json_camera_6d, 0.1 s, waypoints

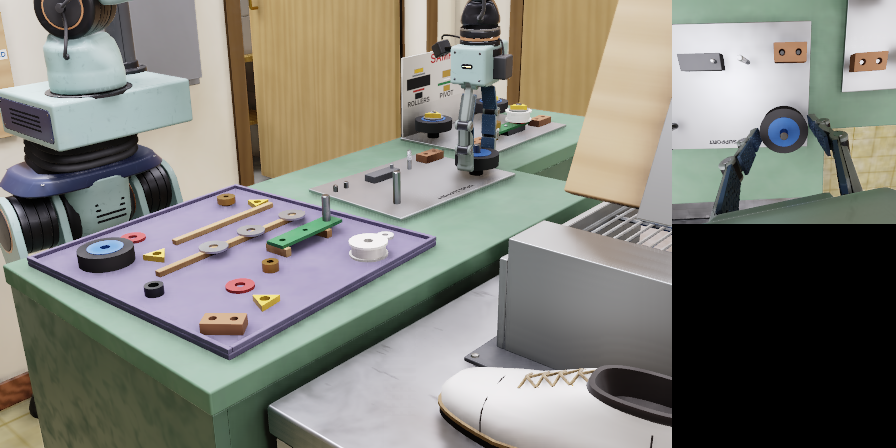R 238 -120 1317, 4 93 36, 55 -32 77, 81. Base. Camera 417, -4 -93 -36
{"arm": {"position": [0.238, -0.120, 1.317], "rotation": [-0.835, -0.164, 0.525, 0.548, -0.324, 0.771], "gripper": 0.081}, "base": [0.000, 0.000, 0.000]}

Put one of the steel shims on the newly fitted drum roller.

{"arm": {"position": [0.237, -0.127, 1.314], "rotation": [-0.835, -0.164, 0.525, 0.548, -0.324, 0.771], "gripper": 0.081}, "base": [0.000, 0.000, 0.000]}
